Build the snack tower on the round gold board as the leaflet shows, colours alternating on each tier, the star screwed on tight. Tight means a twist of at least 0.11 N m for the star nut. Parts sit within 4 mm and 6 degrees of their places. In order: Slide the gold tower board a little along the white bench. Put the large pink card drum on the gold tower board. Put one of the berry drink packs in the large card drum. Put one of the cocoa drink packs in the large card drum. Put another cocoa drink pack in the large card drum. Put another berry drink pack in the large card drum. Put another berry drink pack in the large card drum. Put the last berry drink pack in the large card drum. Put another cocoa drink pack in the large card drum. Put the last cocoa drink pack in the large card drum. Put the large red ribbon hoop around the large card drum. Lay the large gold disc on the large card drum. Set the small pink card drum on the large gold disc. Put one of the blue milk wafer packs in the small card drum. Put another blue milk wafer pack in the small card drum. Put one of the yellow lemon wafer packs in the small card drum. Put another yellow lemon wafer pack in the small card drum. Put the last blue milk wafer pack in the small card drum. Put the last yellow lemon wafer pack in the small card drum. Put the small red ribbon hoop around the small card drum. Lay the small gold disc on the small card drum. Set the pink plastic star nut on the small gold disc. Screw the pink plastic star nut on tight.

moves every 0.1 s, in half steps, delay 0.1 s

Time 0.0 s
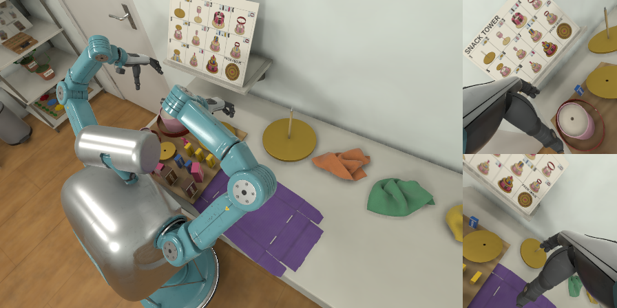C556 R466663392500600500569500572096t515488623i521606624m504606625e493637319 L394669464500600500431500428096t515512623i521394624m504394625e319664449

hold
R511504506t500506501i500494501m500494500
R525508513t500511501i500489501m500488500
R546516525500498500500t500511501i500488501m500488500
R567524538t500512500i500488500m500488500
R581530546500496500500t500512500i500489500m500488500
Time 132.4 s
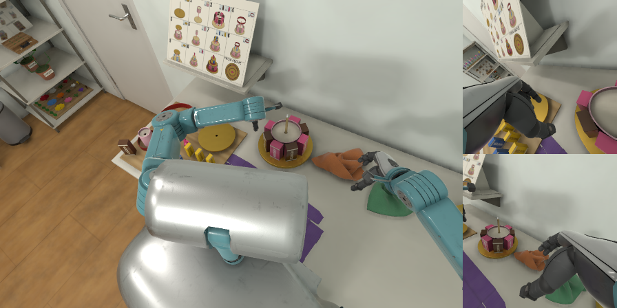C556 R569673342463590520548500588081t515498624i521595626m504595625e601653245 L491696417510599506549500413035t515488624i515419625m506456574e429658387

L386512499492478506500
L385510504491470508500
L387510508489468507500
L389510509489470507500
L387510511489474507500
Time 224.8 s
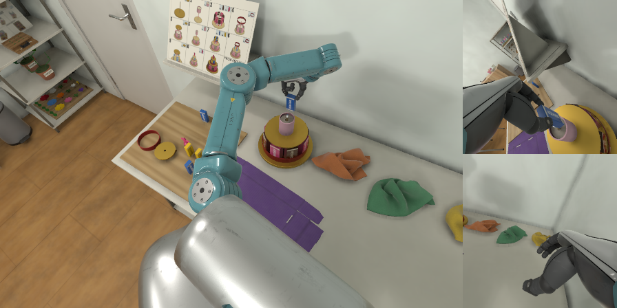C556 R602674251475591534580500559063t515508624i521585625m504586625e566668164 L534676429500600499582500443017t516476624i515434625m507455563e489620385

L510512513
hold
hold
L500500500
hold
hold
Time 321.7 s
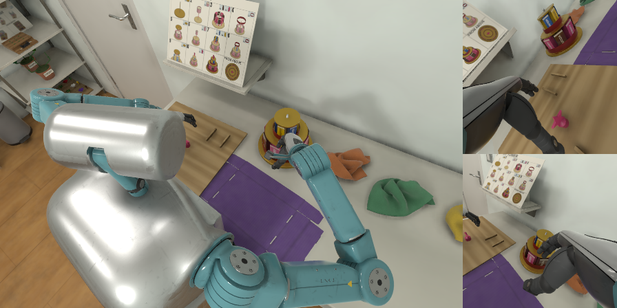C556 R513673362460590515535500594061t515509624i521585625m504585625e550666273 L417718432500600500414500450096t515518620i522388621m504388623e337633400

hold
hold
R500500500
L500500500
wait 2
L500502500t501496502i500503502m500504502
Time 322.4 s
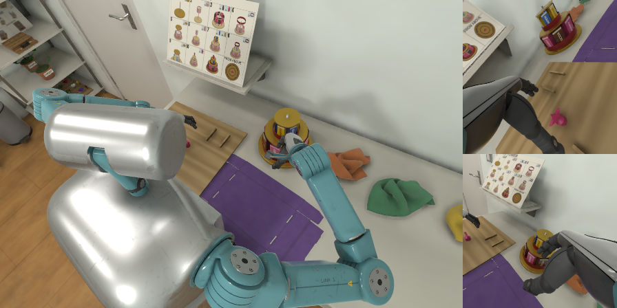C556 R514674362460590515535500594061t515509624i521585625m504585625e550666273 L417720432500600500414500450096t515518620i522388621m504388623e337634401

L500504500t500491504i500508504m500509503
L500506500t500488504i500512504m500513502
L500506500t500488503i500512503m500512501
L499504502t500491501i500509501m500511500
L499504502498500499500t500496500i500510500m500513500
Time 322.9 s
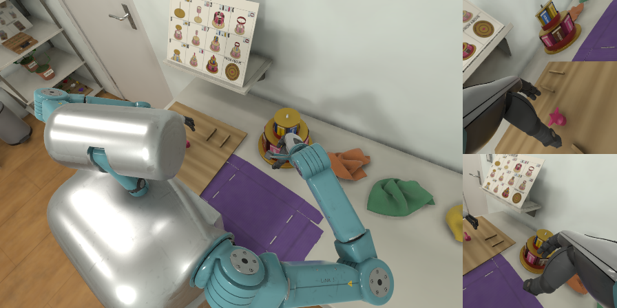C556 R513674362460590515535500594061t515509624i521585625m504585625e550666273 L417721432500600500414500450088t515504625i521402625m504402625e338634401

L500506500t500495500i500511500m500512500
L500508500t500491500i500510500m500505500
L502508501t500490500i500505500m500503500
L502512501t500500499i500501500
L500520500t500497500i500504500m500504500
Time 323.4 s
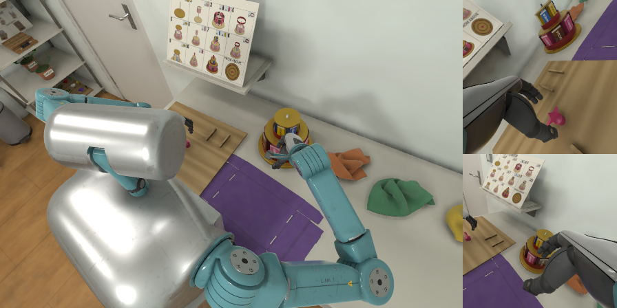C556 R513674362460590515535500594061t515509624i521585625m504585625e550666273 L417723432500600500414500450066t515494625i521415626m504414625e338635402

L500528500i500501500m500501500
L500530500i500502500
L500532500t500493500i500504500m500502500
L500532500t500501500i500499500m501500500
L500532500t500500499m500499500
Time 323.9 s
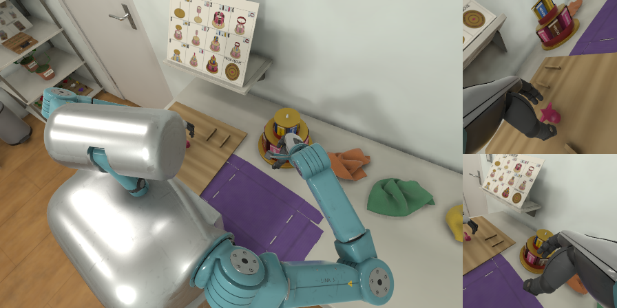C556 R514674362460590515535500594061t515509624i521585625m504585625e550666273 L417730432500600500414500450059t515491625i521418626m504416625e341637404

L500532500t500501500
L500532500
L500526500
L500522500
L500514500
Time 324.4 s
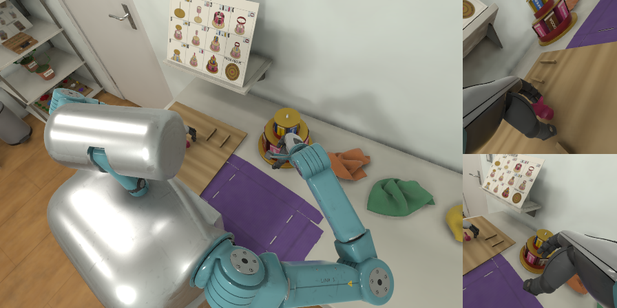C556 R514674362460590515535500594061t515509624i521585625m504585625e550666273 L417739432501600500413500450060t515490625i521416626m504415625e344641407

hold
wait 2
Lt500496500i500505500m500505500
hold
Lt500496500i500505500m500505500
Lt500496500i500505500m500505500
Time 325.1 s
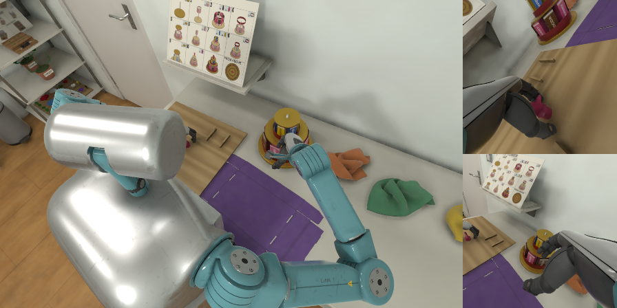C556 R514674362460590515535500594061t515509624i521585625m504585625e550666273 L417740432501600500414500450054t515488625i521420626m504419625e345642407

Lt500496500i500505500m500505500
Lt500496500i500505500m500505500
Lt500496500i500506500m500505500
Lt500495500i500506500m500505500
Lt500495500i500506500m500505500
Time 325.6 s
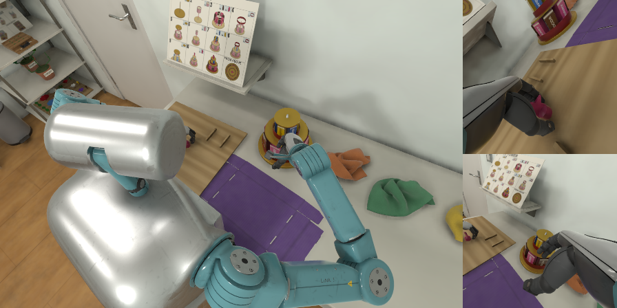C556 R514674362460590515535500594061t515509624i521585625m504585625e550666273 L417740432501600500414500450041t515482625i521427626m504426625e345642407

Lt500495500i500506500m500505500
Lt500495500i500506500m500505500
Lt500494500i500506500m500505500
Lt500494500i500506500m500505500
Lt500499499i500501499m500505500
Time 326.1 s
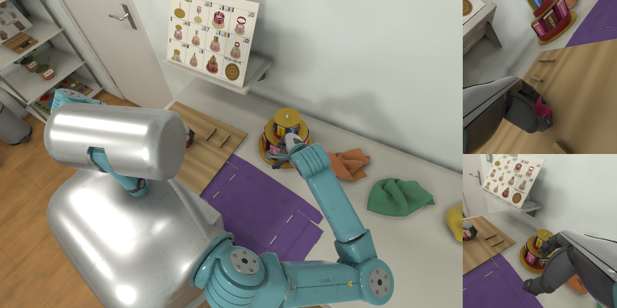C556 R514674362460590515535500594061t515509624i521585625m504585625e550666273 L417740432501600500414500450025t516475625i521436626m504434625e345642407

Li500501499m500505500
Lm500505500
Lm500500499
Lt500492499i499504499m500500499
Lt501486498i499507498m500502499
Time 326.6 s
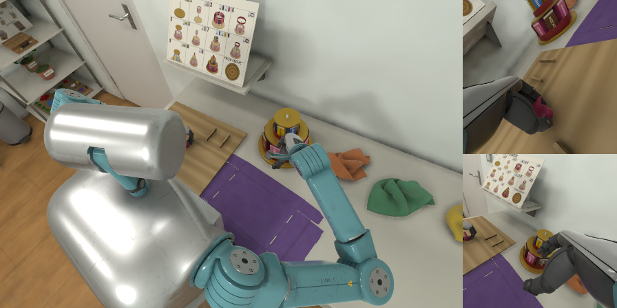C556 R514674362460590515535500594061t515509624i521585625m504585625e550666273 L417740432501600500414500450023t515476624i521437625m504440625e345642407

Lt501485497i499509498m500504499
L502484501i500510497m500505498
L503458503i500511497m500506498
L507444504500486500500
L515448507500464500500i499510497
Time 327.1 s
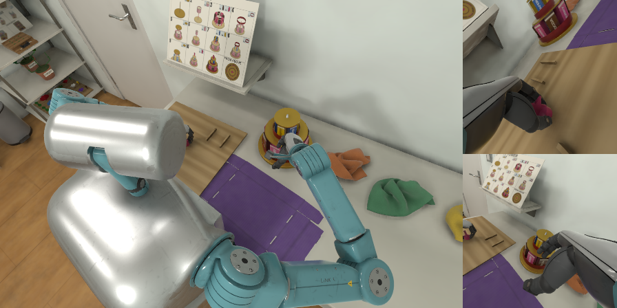C556 R514674362460590515535500594061t515509624i521585625m504585625e550666273 L417736432500600500414500450020t515473624i521437626m504440625e344640406

L520452514500448500500t500489497i499508497m501503498
L524450518500442500500t501487497i499509497m501504499
L527446517500438500500t501485496i499510497
L527444517500438500500t501483495m500505498e529502524
L526446516502438501500i500511497
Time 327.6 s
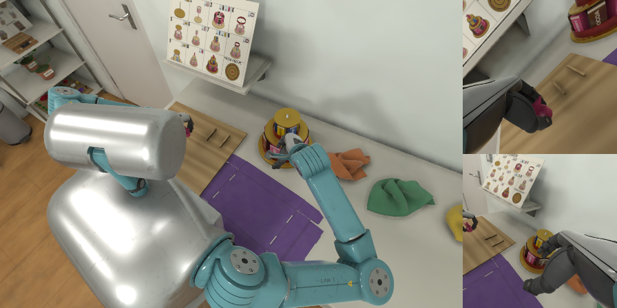C556 R513674362460590515535500594061t515509624i521585625m504585625e550666273 L423722436501600500444500417020t515473624i521438625m504440625e344639407

L526444519502438501500
L526446516500438500500
L526446516500438500500
L527446517500438503500
L526446519500440503500e576496534
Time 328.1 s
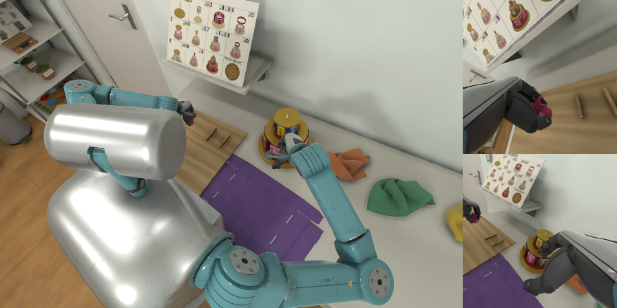C556 R513674362460590515535500594061t515509624i521585625m504585625e550666273 L429709440502600500493500400019t515473624i522438626m504440625e357640415

L527444517499440502500
L527444517499438502500
L527446517499438502500t502484496i498511496
L527448517500440500500e577476517
L524454515500446500500e565458512
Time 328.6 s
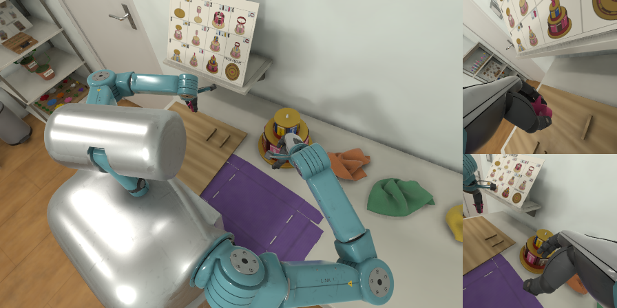C556 R513674362460590515535500594061t515509624i521585625m504585625e550666273 L436692445501600500553500415019t515473624i522438626m504440625e377639423

L518460512500456503500e556450508
L512472510500468503500e539458503
L508482506500482500500e520474501
L503492503500492500500e513488500
hold
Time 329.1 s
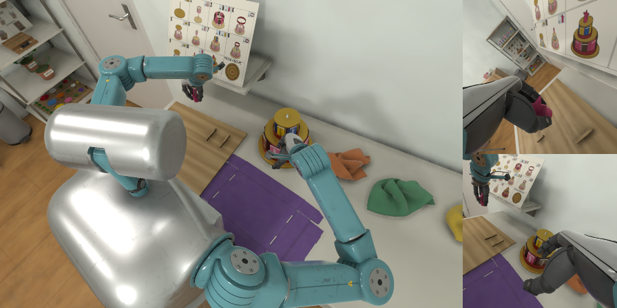C556 R514674362460590515535500594061t515509624i521585625m504585625e550666273 L441684448500600500579500438019t515473624i521438625m504440625e389629425

L500500500
hold
hold
B500498496
B501492485
B503483469
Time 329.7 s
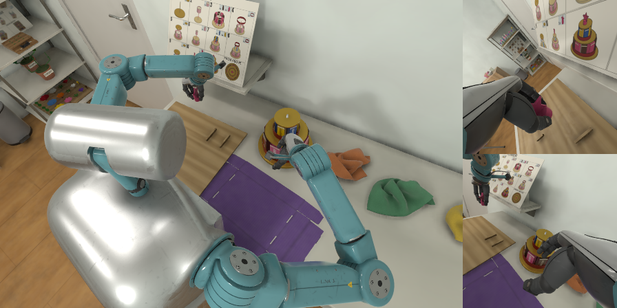C556 R514674361460590515536500593061t515509624i521585625m504585625e550666272 L443683448500600500579500439019t515473624i521438625m504440625e391629425

B504475454
B505469443
B505465436
B505464434
B505465437
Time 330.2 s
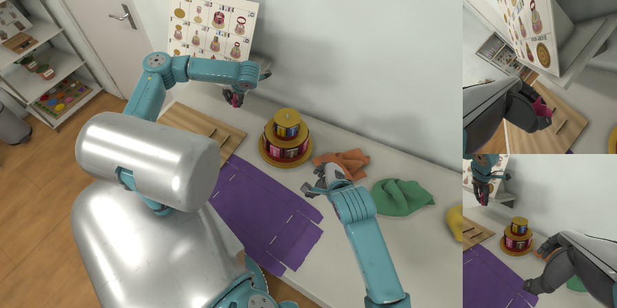C556 R539674333464590523554500584061t515509624i521585625m504585625e555666242 L486683432500600500565500424019t515473624i521438625m504440625e426629421

B504469443
B503475453
B503482466
B502490482
hold
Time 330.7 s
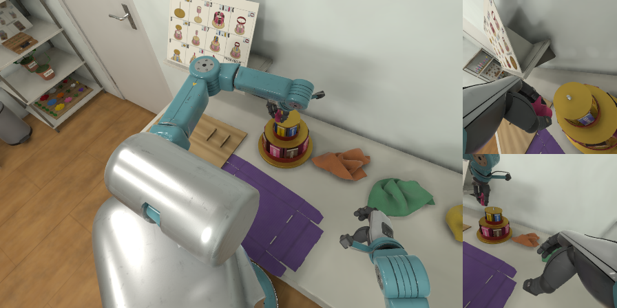C556 R555674303469590530568500573061t515509624i521585625m504585625e554666208 L521683410500600501550501414019t515473624i521438625m504440625e464629409

hold
hold
hold
hold
hold
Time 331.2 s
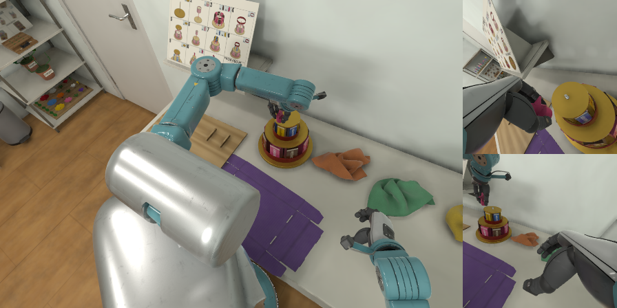C556 R555674303469590529568500573061t515509624i521585625m504585625e553666207 L521683410500600500550500414019t515473624i521438625m504440625e465629409

hold
L512508517e508492496
L524516533e516486493
L533520545e525484489
L536520548e526488488
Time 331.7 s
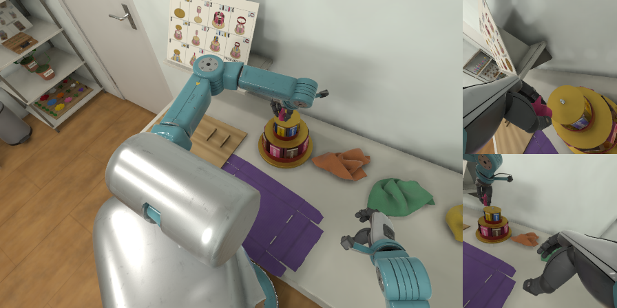C556 R555674303469590529568500573061t515509624i521585625m504585625e554666207 L524685415500600500550500414019t515473624i521438625m504440625e467627408

L529516540
L520512527
L507506514t503484496
L502502504
L500500500
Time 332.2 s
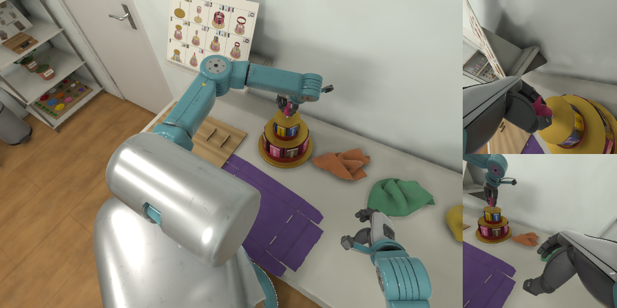C556 R555674303469590529568500573061t515509624i521585625m504585625e554666207 L530688423500600500550500414020t515473624i521438625m504440625e472626406

hold
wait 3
L500504500
L500508500502500501500
L500510500
L500508500
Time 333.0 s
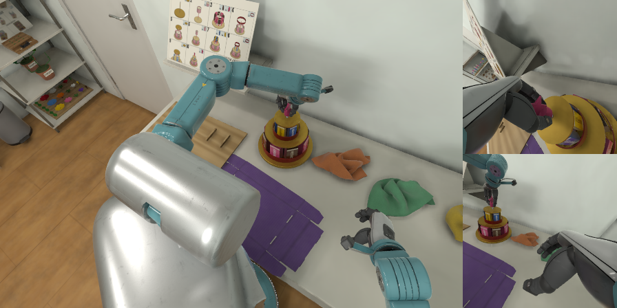C556 R555674303469590529568500573061t515509624i521585625m504585625e554666207 L530689423500600501550501414020t516473624i521438625m504440625e472627406

L500508500501500498500
L500506500
L500508500
L500508500
L500508500
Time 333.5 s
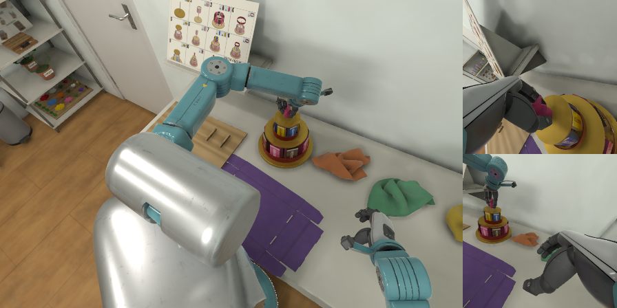C556 R555674303469590529568500573061t515509624i521585625m504585625e554666207 L530691423500600502550501414019t516473624i521438625m504440625e472628406

L500508500500502500500
L500506500500512500500
L500502500500524500500
L500502500500542500500t501484496i500512496m501504499
L503502500500558500500
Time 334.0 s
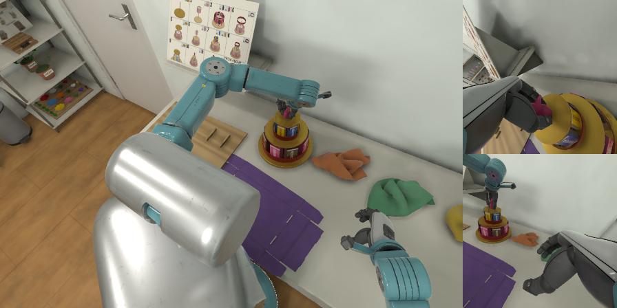C556 R555674303469590529568500573061t515509624i521585625m504585625e554666207 L530693423500600502545502411019t516473624i521437626m504440625e470628407

L501502498500570500500e444490521
L501502498500574500500
L501502498500572500500
L501502498500564500500
L501502498498540499500
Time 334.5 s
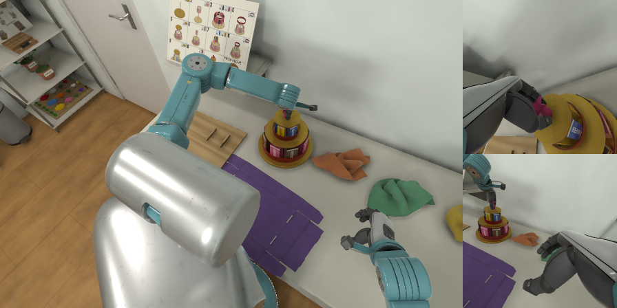C556 R555674303469590529568500573061t515509624i521585625m504585625e553666207 L530693423501600502483502401019t515473624i522438626m504440625e456627412

hold
hold
L500502500500500500500
hold
hold
L500502500497500503500t501492498i499506498m500503499
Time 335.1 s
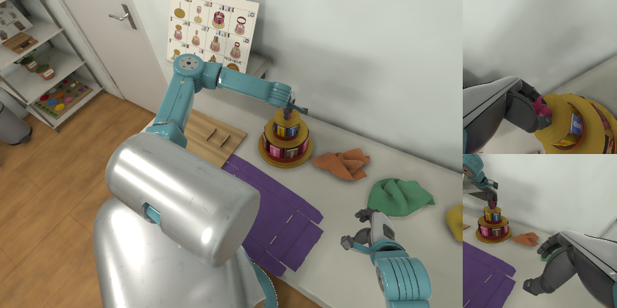C556 R555674303469590529568500573061t515509624i521585625m504585625e554666207 L530693423501600502466502406019t515473624i522438626m504440625e451627413

Lt500501500i500501500m500501500
L500500500496500502500i500499500m500499500
Lt500501500i500498500m500498500
L502496501t500502500i500498500m500497500
L502490504t500503500i500498500m500497500
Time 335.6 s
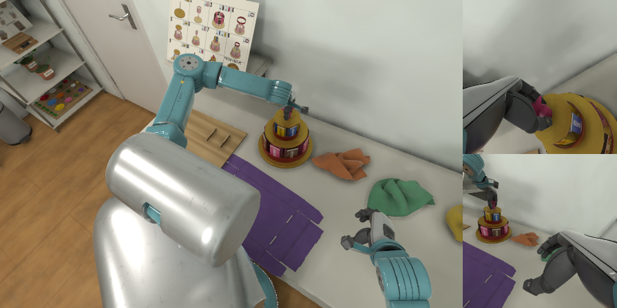C556 R555674303469590529568500573061t515509624i521585625m504585625e554666207 L530693423500600499466499406024t515475625i522435626m504438626e451627413

L502484507t500507500i500492500m500489500
L502480510t500512500i500487500m500485500
L504478511t500518500i500483500m500484500
L504480511t500517500i499483500m500483500
L503484513t500515499i499484499m500483499e504488498
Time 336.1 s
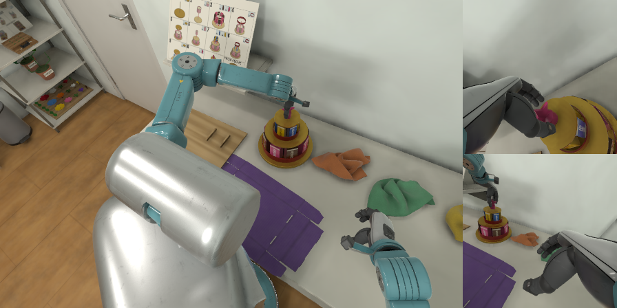C556 R555674303469590529568500573061t515509624i521585625m504585625e554666207 L531688425500600499466499406057t515491625i522419626m504420626e451626413

L504488514t500508499
L504492514t500503500
L501496514i500498500m500498500
L490498518500496500500
L478498526500492500500
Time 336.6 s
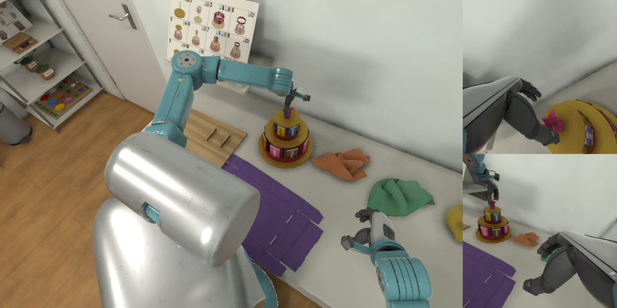C556 R555674303469590529568500573061t515509624i521585625m504585625e553666207 L531686428500600499466499406081t515501624i521406625m504406625e451624412

L479500535501490498500
L491500536501490498500
L505502535502490501500
L516502531502490501500
L526500519500490500500t500498500
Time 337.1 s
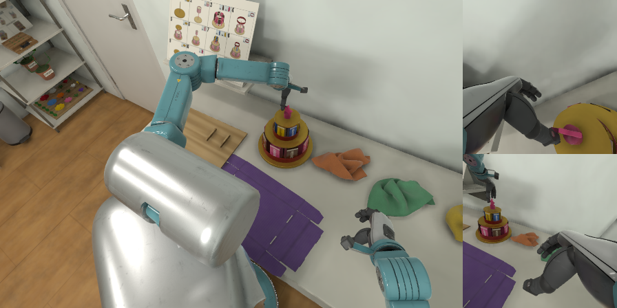C556 R555674303469590529568500573061t515509624i521585625m504585625e553666207 L529686437500600500475500403082t515502624i521406625m504405625e449625413

L530500507500490500500
L531500494500490500500
L527500480500490500500
L517500470500490500500t502500500e525490492
L504502467500490500500
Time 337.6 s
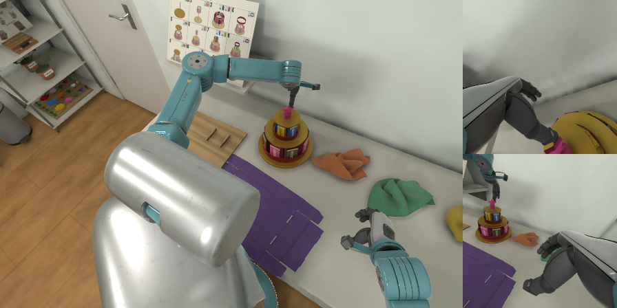C556 R555674303469590529568500573061t515509624i521585625m504585625e553666207 L536686436500600499484499401079t514499624i521406625m504405625e458625411

L491500467500490500500t502501500
L477500471500490500500t501502500
L467500480500490500500
L461500491500492500500t499502499
L462500505500492500500t498502499
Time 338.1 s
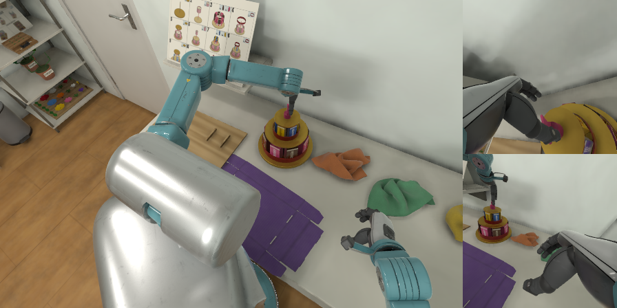C556 R555674303469590529568500573061t515509624i521585625m504585625e554666207 L532686430500600500492500400079t517499625i521406625m504405625e458624411

L465500518500490500500
L474500528499490502500t497501500
L485500534499490502500
L499502536500490500500
L513502531500490500500t498498501
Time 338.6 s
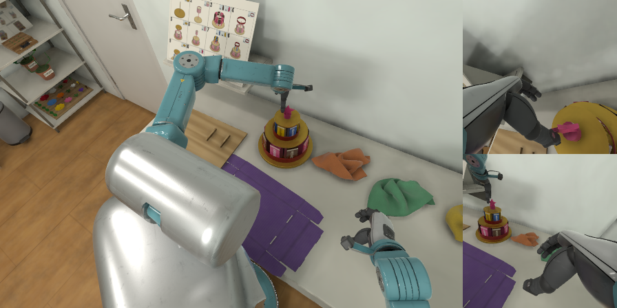C556 R555674303469590529568500573061t515509624i521585625m504585625e554666207 L525686435500600499502499400083t515503624i521406625m504405625e452625412

L523502522500492500500t499497501
L531500510502492501500
L531500497502490501500t501497501
L528500485501490498500t503497500e539492488
L520500473501490498500t503499500
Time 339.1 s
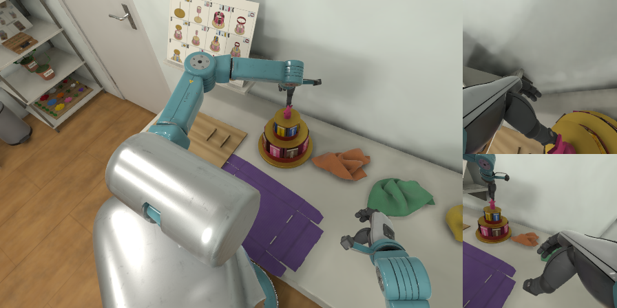C556 R555674303469590529568500573061t515509624i521585625m504585625e554666207 L531686438500600499510499401079t512500625i521406625m504405625e460625410

L508500465500490500500t503501500
L494502464500490500500
L481502466500490500500t501503499
L471500476500490500500t500503499
L463500488499490502500t499503499
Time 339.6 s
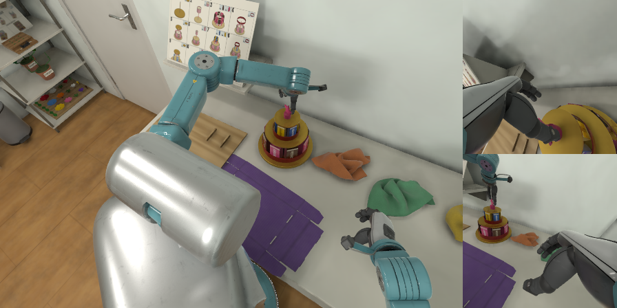C556 R555674303469590529568500573061t515509624i521585625m504585625e554666207 L531686430501600500519500402079t517499625i521406625m504405625e463624409

L462500499499492502500t498503500
L463500511500492500500
L472500524500490500500t497501500
L480502533500490500500t497499500
L495502535499490502500t498498500
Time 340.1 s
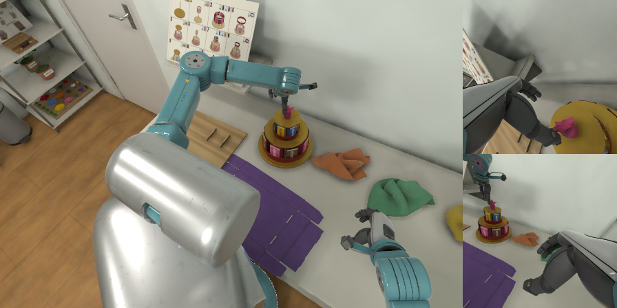C556 R555674303469590529568500573061t515509624i521585625m504585625e554666207 L522686432501600500528500404084t516504624i521406625m504405625e457625411

L507500532500490500500t499497500
L522500523500490500500t500497500
L530500514500490500500t501497500
L533500498500492500500t502497501
L530500486500492500500e538492485
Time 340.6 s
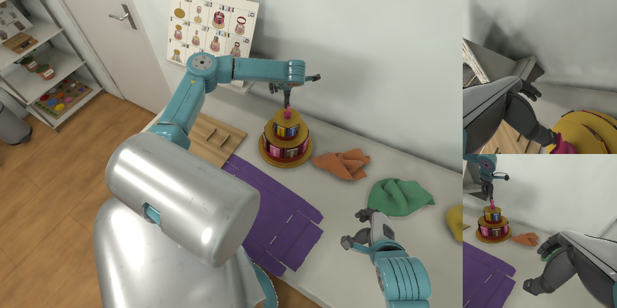C556 R555674303469590529568500573061t515509624i521585625m504585625e554666207 L526687438500600499537499407080t513500624i521406625m504405625e462626410

L523500475503490500500t503500500e531496487
L514500467503490500500t502502500e520500491
L498502462500490500500e508498496
L485500464500490500500t500503500
L473500473500490500500t499503500
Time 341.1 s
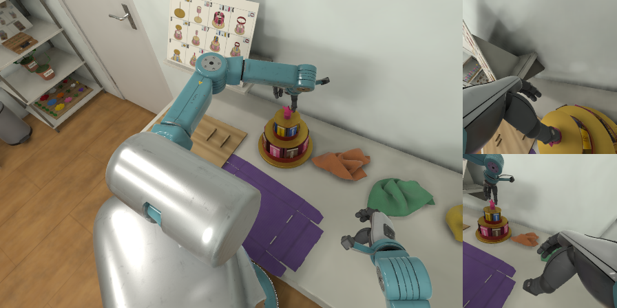C556 R555673303469590529568500573061t515509624i521585625m504585625e553666207 L529687431500600500545500411079t516499625i521406625m504405625e468625407

L466502482499490502500
L463502495499490502500
L462500508500490500500t498501499
L469500519500492500500
L477500528500492500500t498499499
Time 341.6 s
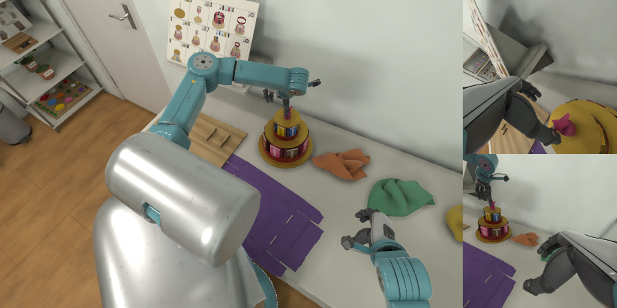C556 R555674303469590529568500573061t515509624i521585625m504585625e553666207 L520687429500600500553500415083t516503624i521406625m504405625e463625409

L490500534500490500500t498498500
L504500532500490500500t499497500
L518500525500490500500t500497501
L527500517500490500500
L532502503500490500500t502498501
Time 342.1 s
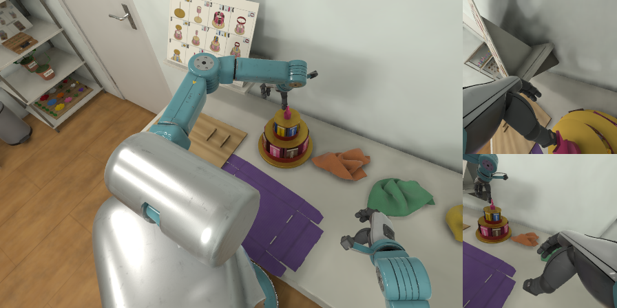C556 R555674303469590529568500573061t515509624i521585625m504585625e553666207 L520687436500600500560500420081t513501624i521406625m504405625e463626409

L532502490500490500500t503499500
L526500478500490500500
L518500468500490500500t502502500
L505500463500492500500
L491500461500492500500t500503500e496494502
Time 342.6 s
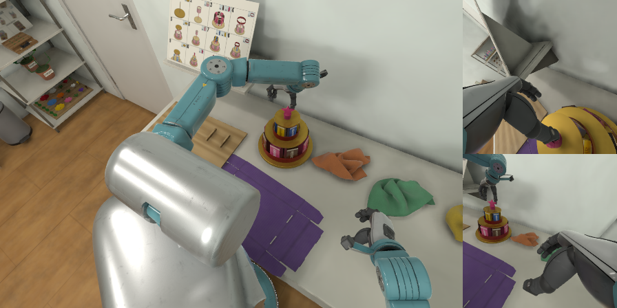C556 R555674303469590529568500573061t515509624i521585625m504585625e553666207 L527687432500600499567499426078t516498625i521406625m504405625e472627406

L477500468500490500500t499503500e486492507
L469500477500490500500e480488509
L471500489500492500500e480490509
L475500495t498500499e484490507
L487502500499498502500e493492502
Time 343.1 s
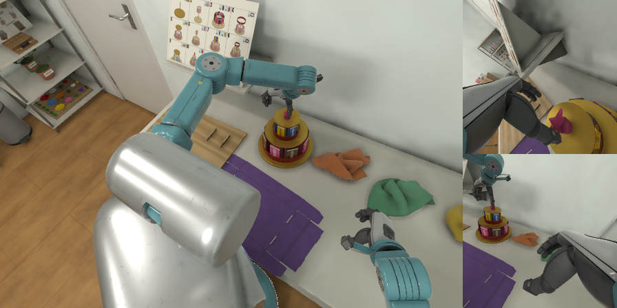C556 R555674303469590529568500573061t515509624i521585625m504585625e554666207 L521687425501600500573499431083t517503625i521406625m504405625e469625407

Lt497498500e500498500
hold
hold
Lt499497500
hold
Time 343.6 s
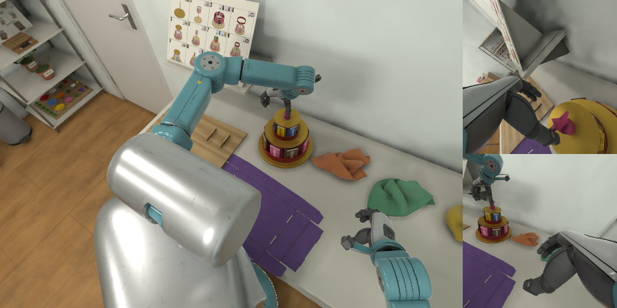C556 R555674303469590529568500573061t515509624i521585625m504585625e554666207 L520687425500600499573499432082t514502624i521406625m504405625e468624407

L497500500
hold
hold
L499500502t500498501
hold
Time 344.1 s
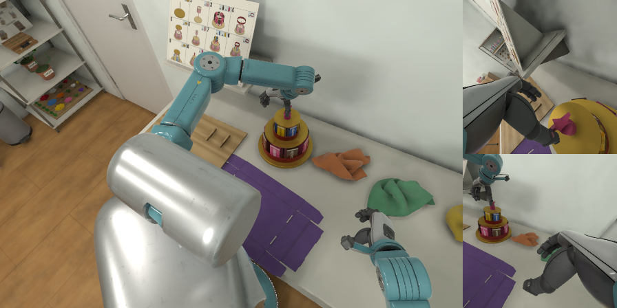C556 R555674303469590529568500573061t515509624i521585625m504585625e554666207 L520687425500600499573499432081t515501624i521406625m504405625e467624408

hold
hold
Lt500497500
L507500498t501500500i500506500m500506500
L521498494500498500500t501501500i500512500m500511500
